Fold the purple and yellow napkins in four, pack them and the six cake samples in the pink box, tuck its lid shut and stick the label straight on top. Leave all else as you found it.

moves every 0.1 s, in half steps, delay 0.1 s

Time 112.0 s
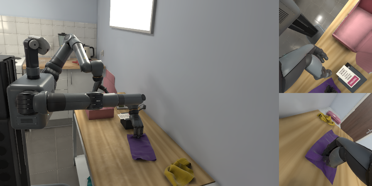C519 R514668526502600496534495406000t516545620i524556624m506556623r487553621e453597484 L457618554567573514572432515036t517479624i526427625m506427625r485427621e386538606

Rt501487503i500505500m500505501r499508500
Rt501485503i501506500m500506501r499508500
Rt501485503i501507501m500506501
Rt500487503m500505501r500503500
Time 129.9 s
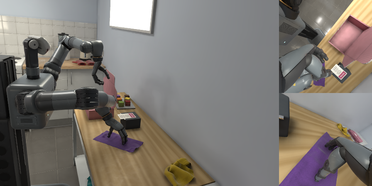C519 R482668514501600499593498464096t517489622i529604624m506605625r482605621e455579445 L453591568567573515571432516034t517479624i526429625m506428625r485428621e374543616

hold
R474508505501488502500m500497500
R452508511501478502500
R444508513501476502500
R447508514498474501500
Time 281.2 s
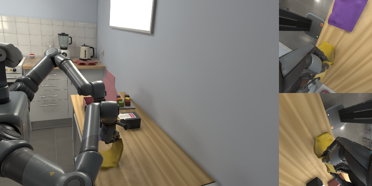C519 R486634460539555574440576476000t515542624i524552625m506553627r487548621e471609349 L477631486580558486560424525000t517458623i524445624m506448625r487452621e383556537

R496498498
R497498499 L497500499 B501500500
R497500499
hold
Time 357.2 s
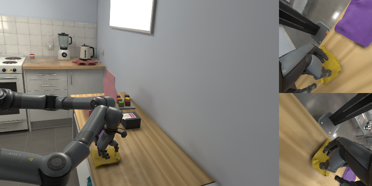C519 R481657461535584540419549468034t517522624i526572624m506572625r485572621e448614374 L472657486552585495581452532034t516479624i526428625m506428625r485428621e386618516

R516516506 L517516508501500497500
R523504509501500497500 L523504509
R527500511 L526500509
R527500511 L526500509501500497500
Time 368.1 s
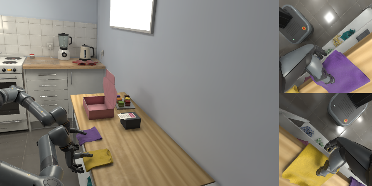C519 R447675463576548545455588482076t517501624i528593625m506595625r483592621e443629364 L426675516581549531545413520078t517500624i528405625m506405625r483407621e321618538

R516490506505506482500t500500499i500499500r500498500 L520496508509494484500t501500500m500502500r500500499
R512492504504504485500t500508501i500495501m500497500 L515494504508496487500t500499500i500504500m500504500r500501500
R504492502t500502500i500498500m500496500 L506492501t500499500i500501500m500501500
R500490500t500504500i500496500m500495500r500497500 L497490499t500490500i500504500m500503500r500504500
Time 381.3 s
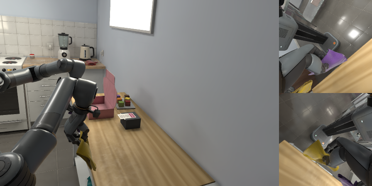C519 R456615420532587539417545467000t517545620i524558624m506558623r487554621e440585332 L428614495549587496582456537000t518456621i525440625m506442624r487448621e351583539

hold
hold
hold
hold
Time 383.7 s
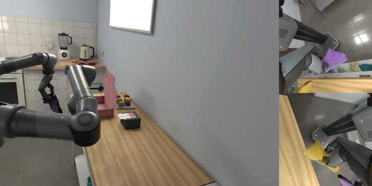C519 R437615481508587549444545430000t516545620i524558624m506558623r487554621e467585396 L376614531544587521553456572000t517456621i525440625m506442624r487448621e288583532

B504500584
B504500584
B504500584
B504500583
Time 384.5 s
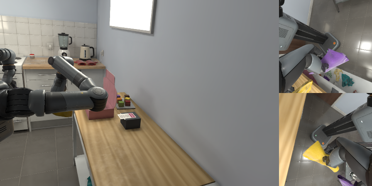C519 R393615523483587547484545412000t516545620i524558624m506558623r487554621e460585463 L315614538529587539512456589000t517456621i525440625m506442624r487448621e237583496

L502498499 B503500568
B503500562
R502500499 B503500556
B503500551
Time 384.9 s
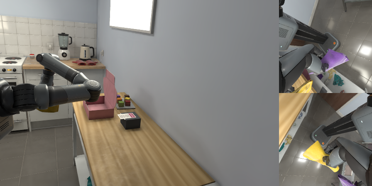C519 R370615533474587543503545411000t516545620i524558624m506558623r487554621e447585488 L290614532520587544493456590000t517456621i525440625m506442624r487448621e223583475

B502500545
R502500499 L503500501 B502500538
B502500531
B501500524
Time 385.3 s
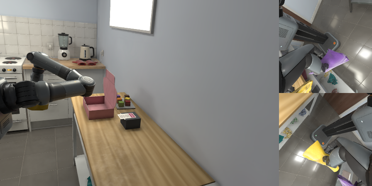C519 R353615537468587539515545412000t516545620i524558624m506558623r487554621e436585504 L274614525514587547480456588000t517456621i525440625m506442624r487448621e215583459

R503500501 B501500517
R504498499500502500500 L503500501500502500500 B501500509
hold
R500500500 B504500500
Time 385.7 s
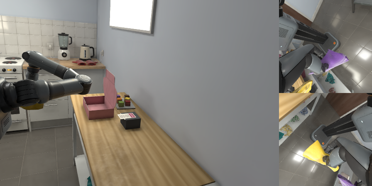C519 R346615538467587537520545413000t516545620i524558624m506558623r487554621e431585509 L268614522511587547476456587000t517456621i525440625m506442624r487448621e213583453

B511500499
L498500501 B518500499
B524500500
B530500501
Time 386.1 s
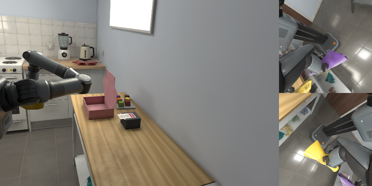C519 R346614542467587537519545413000t516545620i524558624m506558623r487554621e431585513 L268614525511587548477456587000t517456621i525440625m506442624r487448621e212583457

B536500501
B541500501
B546500501
B551500500
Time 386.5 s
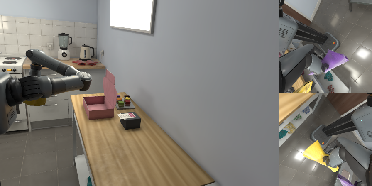C519 R342614557467587537519545413000t516545620i524558624m506558623r487554621e427585528 L264614540511587547477456587000t517456621i525440625m506442624r487448621e209583472

B555500500
B559500500
B563500500
B566500500
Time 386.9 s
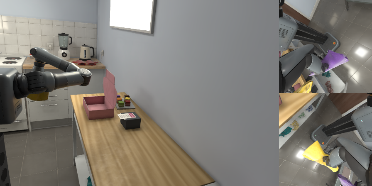C519 R336615580467587537519545413000t516545620i524558624m506558623r487554621e421585551 L258614564511587547477456587000t517456621i525440625m506442624r487448621e203583495

B568500499
B570500499
B571500499
B572500500
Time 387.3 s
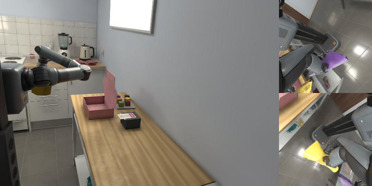C519 R329615609467587537519545413000t516545620i524558624m506558623r487554621e414585580 L251614593511587547477456587000t517456621i525440625m506442624r487448621e196583524

B572500500
B572500500
B571500499
B569500499
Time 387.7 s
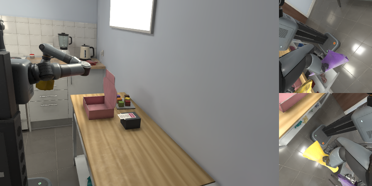C519 R321615640467587537519545413000t516545620i524558624m506558623r487554621e406585611 L244614624512587547477456587000t517456621i525440625m506442624r487448621e188583555

B566500500
B563500500
B561500500
B557500499
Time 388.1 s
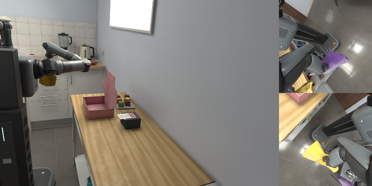C519 R315615669467587537519545413000t516545620i524558624m506558623r487554621e399585639 L237614653512587547477456587000t517456621i525440625m506442624r487448621e181583584

B552500500
B548500500
B543500500
B538500499
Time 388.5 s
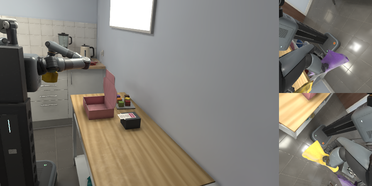C519 R309615692467587537519545413000t516545620i524558624m506558623r487554621e394585662 L231614676512587547477456587000t517456621i525440625m506442624r487448621e175583607

B532500500
B526500500
B520500500
B513500500
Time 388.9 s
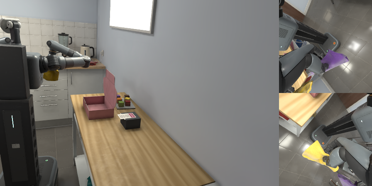C519 R306615706467587537519544412000t516545620i524558624m506558623r487554621e391585676 L228614690512587547477456587000t517456621i525440625m506442624r487448621e172583621

B507500500
B502500498
B500500493
B500500485
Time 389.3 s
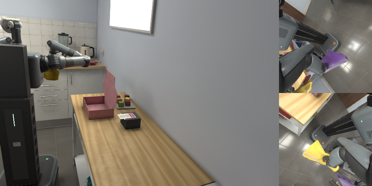C519 R305615710467587537519545413000t516545620i524558624m506558623r487554621e390585680 L227614693512587547477456587000t517456621i525440625m506442624r487448621e171583625

B501500476
R504502502 L502500503 B502500469
B502500463
L503500501 B502500457
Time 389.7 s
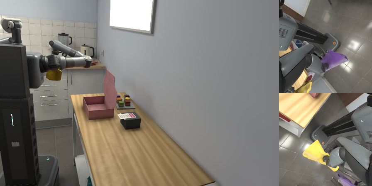C519 R312615709469587539514545412000t516545620i524558624m506558623r487554621e395585674 L233614698515587546482456588000t517456621i525440625m506442624r487448621e174583633

B502500451
L502498499 B503500446
R502500499 B503500441
B503500435
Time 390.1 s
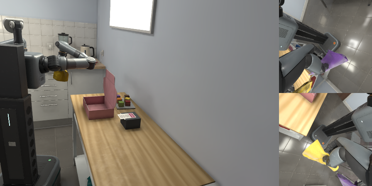C519 R330615706475587543500545411000t516545620i524558624m506558623r487554621e407585660 L250614707521587544495456590000t517456621i525440625m506442624r487448621e181584651

B503500430
R502498499 B504500426
L502500499 B504500424
B504500421
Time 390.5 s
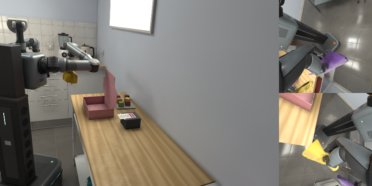C519 R353615698485587547482545412000t516545620i524558624m506558623r487554621e419585637 L275614715530587538514456589000t517456621i525440625m506442624r487448621e197584675

B504500418
B504500416
R501500497 B504500416
B504500416
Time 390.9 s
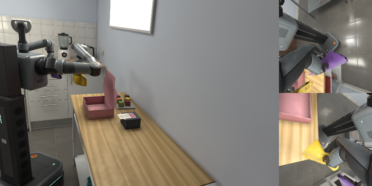C519 R378615683497587550461545419000t516545620i524558624m506558623r487554621e427584607 L307614719538587530535456583000t517456621i525440625m506442624r487448621e221584699

B504500417
B504500418
B504500420
B504500422
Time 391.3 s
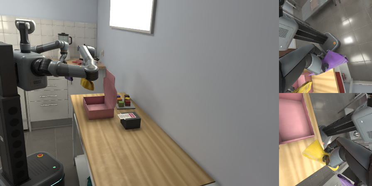C519 R399615661509587549442545432000t516545620i524558624m506558623r487554621e427584576 L339614714544587520555456571000t517456621i525440625m506442624r487448621e251584716

B504500425
B503500429
B503500434
B503500440
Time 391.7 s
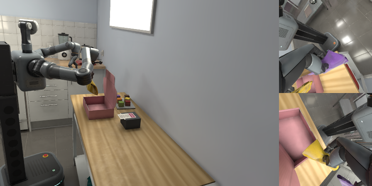C519 R413615638520587546428545447000t516545620i524558624m506558623r487554621e421584548 L366614702548587509570456557000t517456621i525440625m506442624r487448621e281584725

R498498501 B503500445
B503500451
B502500457
R498500501 L498498501 B502500464
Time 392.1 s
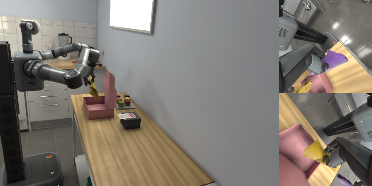C519 R420615618528587541420545460000t516545620i524558624m506558623r487554621e412584529 L385614690549587501578456544000t517456621i525440625m506442624r487448621e304584727

B502500470
B501500477
B501500485
R499500503 L497500502 B501500493
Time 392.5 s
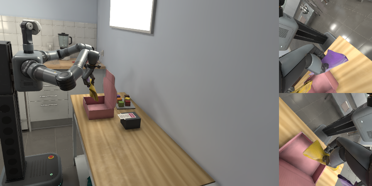C519 R422615607531587539417545468000t516545620i524558624m506558623r487554621e406585519 L394614682548587496582456537000t517456621i525440625m506442624r487448621e317584726

hold
hold
hold
hold
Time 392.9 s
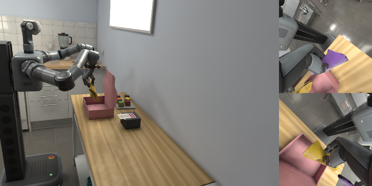C519 R422615606532587538416545469000t516545620i524558624m506558623r487554621e405585518 L395614681548587495583456535000t517456621i525440625m506442624r487448621e319583726

hold
hold
hold
hold
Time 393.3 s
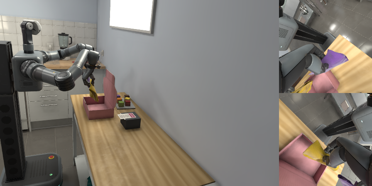C519 R422615606532587538416545469000t516545620i524558624m506558623r487554621e405585518 L395614681548587495583456536000t517456621i525440625m506442624r487448621e319583726

hold
hold
hold
hold
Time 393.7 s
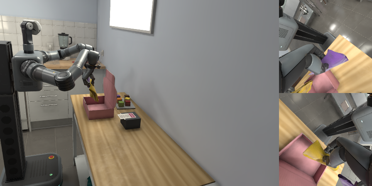C519 R422615606532587538416545469000t516545620i524558624m506558623r487554621e405585518 L395614681548587495583456536000t517456621i525440625m506442624r487448621e319583726

hold
hold
hold
hold
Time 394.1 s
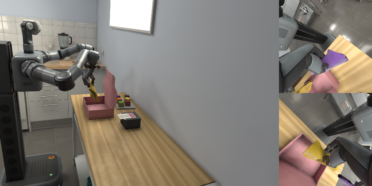C519 R422615606532587538416545469000t516545620i524558624m506558623r487554621e405585518 L395614681548587495583456536000t517456621i525440625m506442624r487448621e319583726

hold
R502498482500498500500 L519498468505498497500
R504498463502496499500 L539498433509496496500
R509500453502496499500 L550496416511494495500
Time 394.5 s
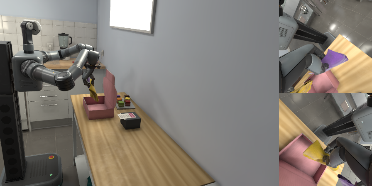C519 R422614605532587538417545468000t516545620i524558624m506558623r487554621e404584517 L396614679549587497582455536000t517456621i525440625m506442624r487448621e321584725

R508500451502496499500 L550496416511494495500
R506498455501494497500 L548498420510496493500
R506498462499494498500 L542498426510496493500e569480459
R505500468 L537500432508496494500e557466462
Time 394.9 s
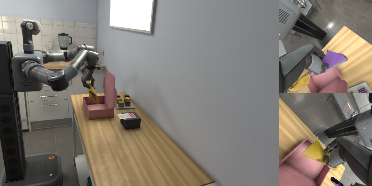C519 R424614595532586541418546466000t516545620i524558624m506558623r487554621e398582508 L408613661552585506579449534000t517456621i525441625m506442624r487448621e340585717

R504502471501500497500 L535502441506498494500e548478463
R503502472 L533506445504500495500e542494465
R502502474 L531506446504502495500e541496463
R503502476502500499500 L531504446503502493500
